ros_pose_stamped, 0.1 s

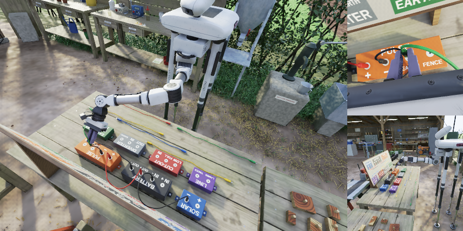R 916 -241 126, 66 -1 -75, -2 -100 0, 11. Base. Camera 1208 311 854, -67 -24 -71, -42 90 9
pose: {position: {x: 0.9158, y: -0.2407, z: 0.1259}, orientation: {x: 0.936, y: -0.008, z: 0.352, w: 0.001}}
gripper: {position: 0.0111}
base: {forward: 0.0000, left: 0.0000, turn_left: 0.000}

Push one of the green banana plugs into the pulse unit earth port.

pose: {position: {x: 0.9171, y: -0.2414, z: 0.1252}, orientation: {x: 0.934, y: -0.003, z: 0.358, w: 0.001}}
gripper: {position: 0.0001}
base: {forward: 0.0000, left: 0.0001, turn_left: 0.000}
